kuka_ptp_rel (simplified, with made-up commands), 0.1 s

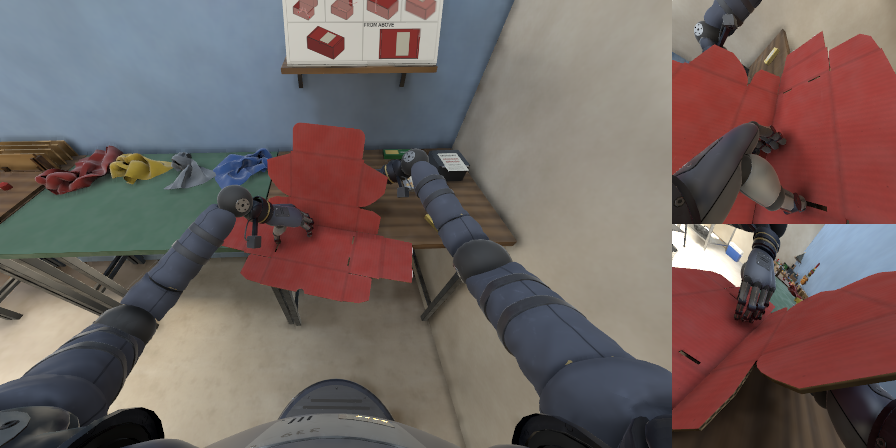R joints 58 10 -31 46 77 -74 -71, 679 -58 914, 10 23 -97, 16 96 25, 29, tips 56 103 74, 26 141 100, 4 154 102, -18 145 98, -40 123 85. L joints 34 32 -33 99 61 -74 -37, 548 135 889, 16 4 -99, -35 94 -2, 80, tips 15 0 125, 21 -94 126, 4 -94 126, -13 -95 122, -28 -94 107. Torso joints 716. Base. Head 1 49. Camera 128 1 1425, 66 1 -75, 1 -100 0

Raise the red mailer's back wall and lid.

R: PTP_REL {A1 -1.07, A2 0.21, A3 0.25, A4 1.44, A5 -2.10, A6 4.09, A7 4.08}
R: GRIP(28.6)
L: PTP_REL {A1 -0.02, A2 0.03, A3 0.02, A4 0.05, A5 0.01, A6 0.00, A7 0.01}
L: GRIP(89.8)
L: SET_index({index_x -1.0, index_y -1.8, index_z 0.1})
